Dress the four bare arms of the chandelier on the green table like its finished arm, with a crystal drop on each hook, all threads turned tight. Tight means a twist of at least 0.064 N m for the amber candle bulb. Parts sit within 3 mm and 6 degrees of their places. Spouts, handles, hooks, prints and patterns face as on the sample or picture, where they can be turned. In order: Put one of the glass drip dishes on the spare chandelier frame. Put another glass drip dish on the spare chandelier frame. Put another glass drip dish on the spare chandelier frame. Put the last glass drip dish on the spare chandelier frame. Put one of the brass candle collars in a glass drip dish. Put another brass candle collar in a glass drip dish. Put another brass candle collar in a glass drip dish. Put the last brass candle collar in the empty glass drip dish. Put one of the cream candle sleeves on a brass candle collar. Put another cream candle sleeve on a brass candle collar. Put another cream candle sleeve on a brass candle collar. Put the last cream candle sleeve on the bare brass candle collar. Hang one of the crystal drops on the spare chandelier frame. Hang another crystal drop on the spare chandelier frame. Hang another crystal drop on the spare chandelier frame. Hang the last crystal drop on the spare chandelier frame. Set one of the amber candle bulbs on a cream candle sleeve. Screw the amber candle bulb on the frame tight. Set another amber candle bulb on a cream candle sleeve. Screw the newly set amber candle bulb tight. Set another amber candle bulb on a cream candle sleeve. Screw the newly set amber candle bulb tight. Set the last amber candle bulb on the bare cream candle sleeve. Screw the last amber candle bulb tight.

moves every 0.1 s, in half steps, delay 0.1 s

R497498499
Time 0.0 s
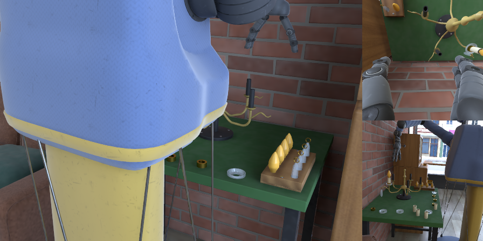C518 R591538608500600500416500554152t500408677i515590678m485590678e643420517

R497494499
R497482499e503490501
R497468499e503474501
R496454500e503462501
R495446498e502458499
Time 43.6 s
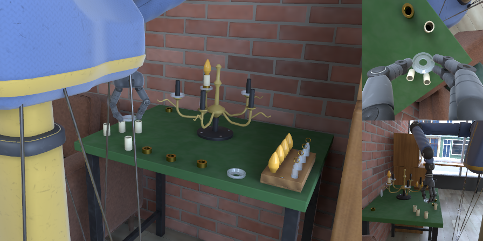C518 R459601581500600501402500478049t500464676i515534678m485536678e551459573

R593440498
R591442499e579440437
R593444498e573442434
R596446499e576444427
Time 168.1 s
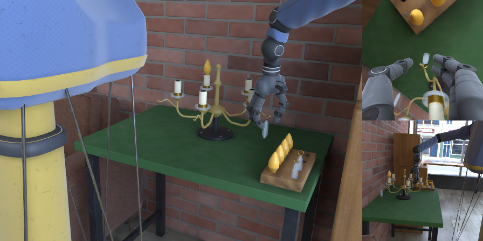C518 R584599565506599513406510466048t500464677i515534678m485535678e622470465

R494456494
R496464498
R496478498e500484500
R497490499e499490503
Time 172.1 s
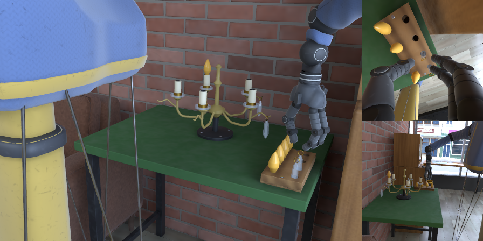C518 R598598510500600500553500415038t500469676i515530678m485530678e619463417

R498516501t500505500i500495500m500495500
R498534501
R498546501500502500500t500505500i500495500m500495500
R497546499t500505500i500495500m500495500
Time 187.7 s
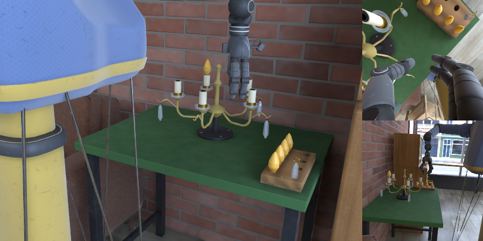C518 R551568539500600502509502400038t500469677i515529678m485529678e621443468

R572526420499476498500e505532359
R570528421499474498500e499530360
R570532421499474498500e491534363
R570532421499476498500e484534366
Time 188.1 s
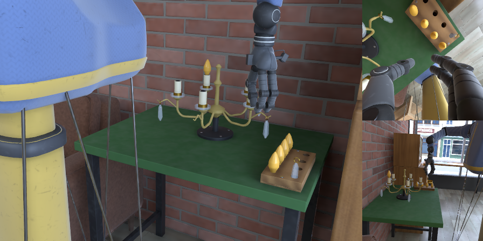C518 R567574522500600501527501404038t500469677i515529678m485529678e622449439

R570536421497478499500e480534371
R568538425499480498500e474532381
R560546432499482498500e474532402
R550552442499484498500e478530425
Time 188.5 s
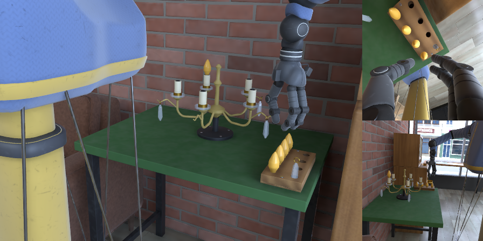C518 R583583506500600500543501410038t500469677i515529678m485529678e618455413

R532554463499488498500e490522462
R512554481499490498500e497514495
R502540495e503510505
R498524501502496499500e499510498
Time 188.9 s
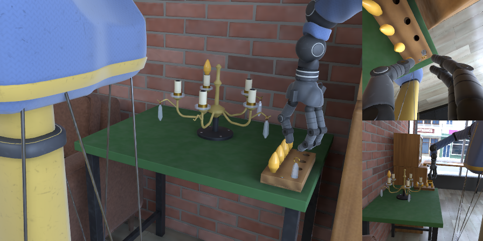C518 R590595497500600500552500414038t500469677i515529678m485529678e616460405

R496508500502498499500e498508492
R496500498
hold
hold
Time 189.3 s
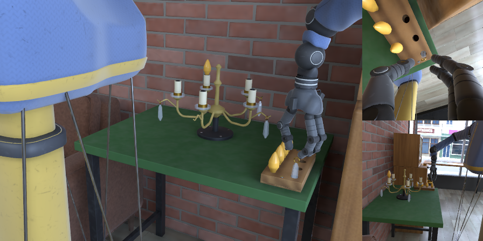C518 R590598497500600500553500415038t500469677i515529678m485529678e616461405

hold
hold
hold
R496496500
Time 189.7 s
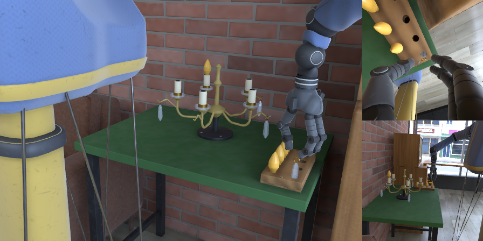C518 R590598497500600500553500415038t500469677i515529678m485529678e616461405

hold
hold
hold
R497516499t500505500i500495500m500495500e499512498
R499534498500502500500e499522503
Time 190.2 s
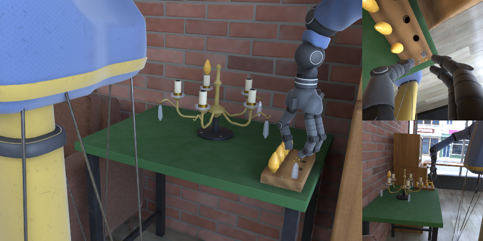C518 R590598497500600500553500415038t500469677i515529678m485529678e616461406

R499546498t500505500i500495500m500495500e500528509
R500546500500502500500t500505500i500495500m500495500e501528506
R499542498t500505500i500495500m500495500
R499536498t500505500i500495500m500495500
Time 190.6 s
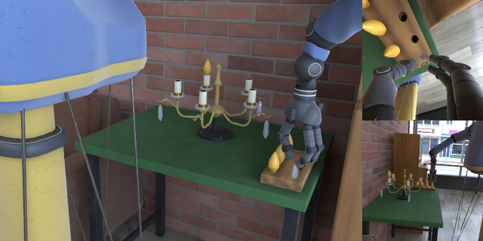C518 R591607497500600499552500415026t500475677i515524678m485524678e617466408

R497526499t500505500i500495500m500495500
R496516500t500505500i500495500m500495500
R497506499t500505500i500495500m500495500
Rt500505500i500495500m500495500
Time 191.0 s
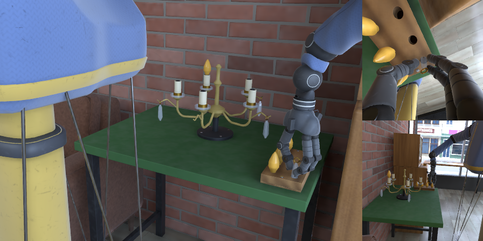C518 R591614497500600500552500415014t500481676i515518678m485518678e617469410

Rt500505500i500495500m500495500
Rt500505500i500495500m500495500
Rt500499500i500494500m500500499
Ri500494500
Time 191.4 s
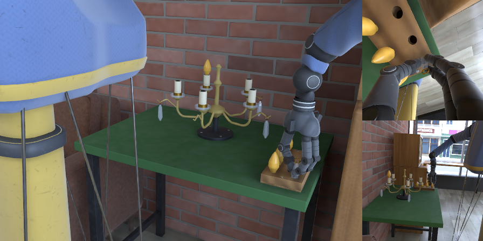C518 R591614497500600500552500415004t500486677i515512678m485513679e617469410

Rt500504499i500498499m500496499
Rt500507498i500498498m500495499
Rt500506499i500500499m500496500
Ri500498499m500496499
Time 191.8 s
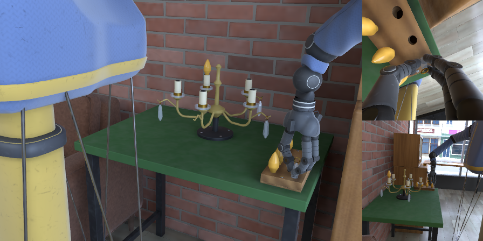C518 R591614497500600500552500415003t500486677i515510678m485513678e617469410

R497496499t500504498i500497498m500495498
R497488499
R497478499
R497470499i500498499
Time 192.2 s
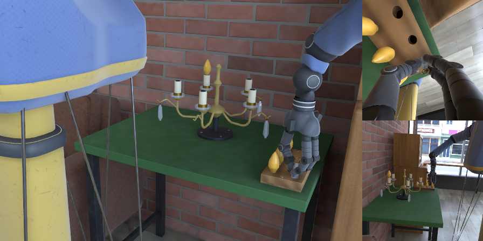C518 R591614497500600500552500415002t500487677i515510678m485512678e617469410

R498464501
R497456502
R496446500
R494428501
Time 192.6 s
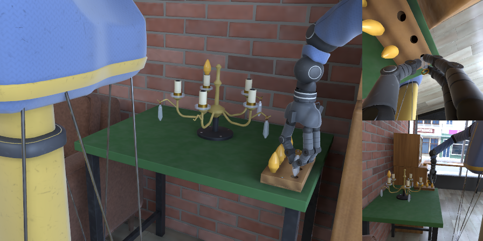C518 R591607497500600500552500415002t500487677i515510677m485512678e616467407

R490414506
R471420514t500505498m500495498
R449436524498498501500t500506498i500497499m500494498e510482526
R426456540
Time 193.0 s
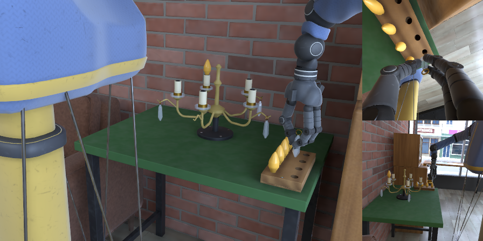C518 R588591498500600501552501415002t500487677i515510677m485512678e615464402

R408470549500498500500
R398484551500498500500
R395492550498496501500t500504499i500498500m500495498e524498620
R396496552e521498631
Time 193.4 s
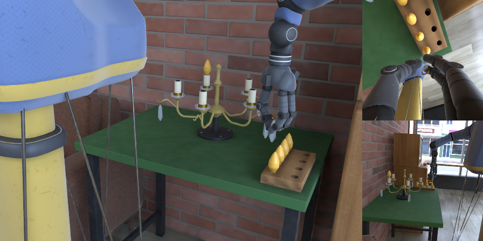C518 R571584507500600500553500415002t500487677i515510677m485512678e620462420

R397500554500498500500t500504498e516506634
R396504552500498500500e507514638
R395506550e498516643
R398508551501498502500e487516640
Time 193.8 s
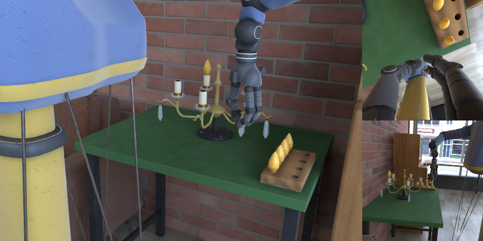C518 R549585519501600500555499417002t500487677i515510678m485512678e623463452

R399508553501496502500e477520642
R399510553e468524642
R402514553500498500500e462520643
R412520552e457502635
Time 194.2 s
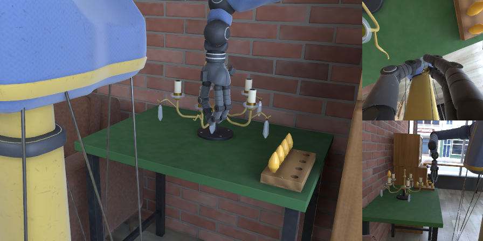C518 R528587530500600500557500418002t500487677i515510678m485512678e618466487

R428528548501498502500e457498607
R457536538501498502500t500505498m500494497e472512560
R483542526t500506498m500493497
R497534515
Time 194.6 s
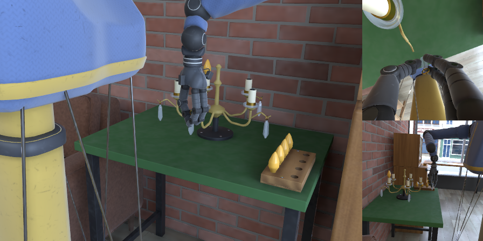C518 R514594540500600499558499418002t500487677i515510678m485512678e608468512

R502522508
R500508504
hold
hold
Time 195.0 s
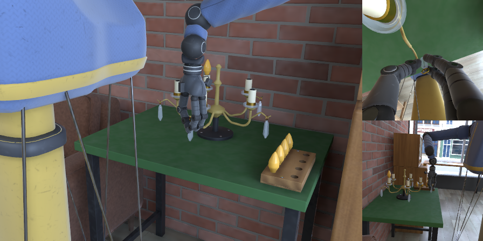C518 R514599543500600500558500418002t500487677i515510678m485512678e608472513

hold
hold
hold
hold
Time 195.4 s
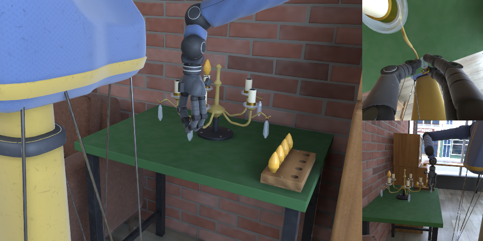C518 R514599543500600500558500418002t500487677i515510678m485512678e608472513

R496498498
hold
hold
hold
R500500509500498500500
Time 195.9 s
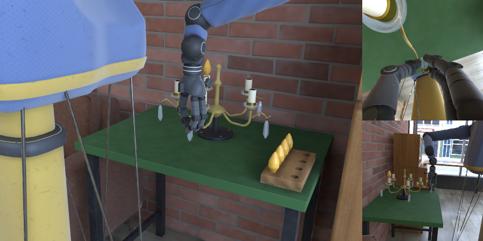C518 R514599543500600500558500418002t500487677i515510678m485512678e608472513

R504502519
R505504525500498500500
R505506529502496499500
R506508527
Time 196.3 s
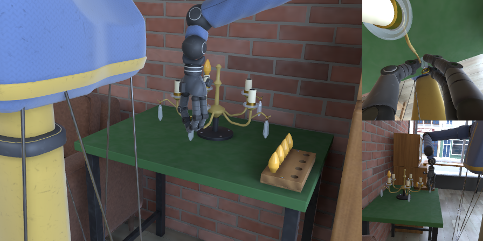C518 R515600546499600500559500419002t500487677i515510678m485512678e608472513

R506508519
R506508515503500498500
R505508513505500497500
R501510511
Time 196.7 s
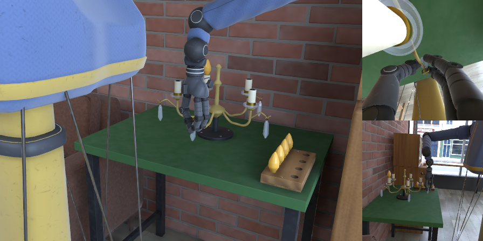C518 R516603551500600501560501420002t500487677i515510678m485512678e607474514

R500510509503500498500
R499506503
hold
hold
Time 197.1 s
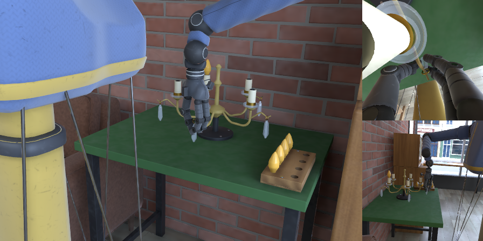C518 R517604553501600503560502420001t500487677i515510678m485512678e607475514

hold
R497498499
hold
hold
hold
R497498499
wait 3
Rt500504498m500495498
R497500499t500501500i500499500m500499500
R497504499t500499500i500501500m500501500
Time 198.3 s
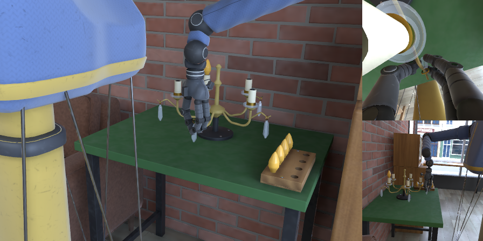C518 R517604552501600503560502420002t500487677i515510678m485512678e607475514

Rt500498500i500503500m500502500
Rt500496500i500504500m500504500
R498500501t500495500i500506500m500505500
Rt500488500i500516500m500515500
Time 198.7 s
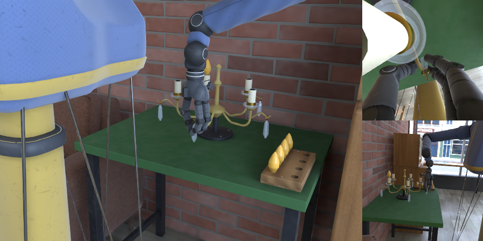C518 R517605552501600503560502420008t500484677i515513678m485515678e607475514

Rt500481500i500522500m500521500
Ri500518500m500516500
Ri500510500
hold
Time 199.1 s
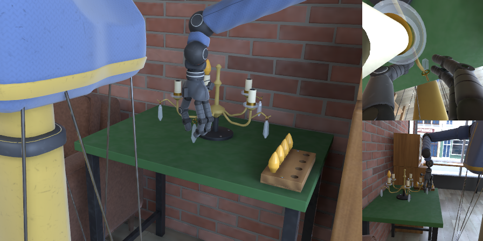C518 R517605553501600503560502420045t500466677i515533678m485533678e607476514

hold
hold
R497494499
R496488498
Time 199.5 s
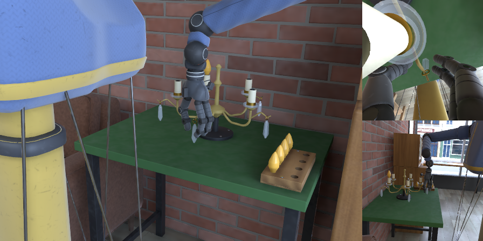C518 R517605553501600503560502420048t500464677i515535678m485534678e607476513

R498480497
R500474496499500498500
R500464496
R498456497
